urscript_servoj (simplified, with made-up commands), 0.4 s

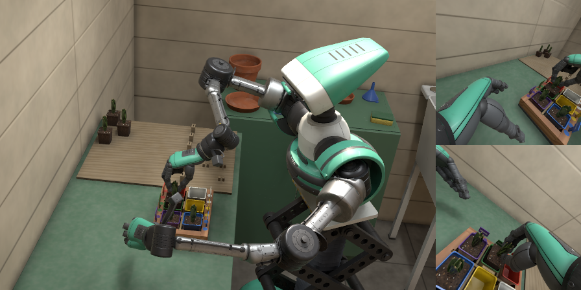R joints 119 18 -99 108 59 -91 105, 519 31 987, 19 0 -98, 95 -23 19, 7, tips 14 33 124, 24 58 126, 6 54 124, -10 43 56, -22 42 51. L joints 82 43 -51 56 116 -85 -13, 606 217 983, -42 -55 -72, -79 61 0, 96, tips 15 12 123, 21 -106 124, 4 -106 125, -13 -107 122, -28 -104 102. Torso joints 195. Base. Camera 775 1342 1964, -24 -82 -52, -97 23 7
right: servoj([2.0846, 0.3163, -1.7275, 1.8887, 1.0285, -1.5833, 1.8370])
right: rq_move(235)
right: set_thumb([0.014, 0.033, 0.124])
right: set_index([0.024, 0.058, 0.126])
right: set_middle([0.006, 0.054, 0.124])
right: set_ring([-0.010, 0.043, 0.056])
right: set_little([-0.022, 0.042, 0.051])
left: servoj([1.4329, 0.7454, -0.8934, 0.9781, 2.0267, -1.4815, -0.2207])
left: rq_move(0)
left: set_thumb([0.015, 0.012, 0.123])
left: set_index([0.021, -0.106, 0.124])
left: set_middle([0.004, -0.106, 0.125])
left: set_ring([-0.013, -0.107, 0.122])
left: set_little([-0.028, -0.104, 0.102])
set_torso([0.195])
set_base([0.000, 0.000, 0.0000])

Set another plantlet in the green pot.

right: servoj([2.0470, 0.3063, -1.7800, 1.9046, 0.9697, -1.5576, 1.8920])
right: rq_move(255)
right: set_thumb([0.016, 0.040, 0.122])
right: set_index([0.023, 0.050, 0.123])
right: set_little([-0.021, 0.041, 0.051])
left: servoj([1.4298, 0.7434, -0.8944, 0.9737, 2.0267, -1.4807, -0.2248])
set_torso([0.197])
set_base([0.000, 0.000, 0.0004])
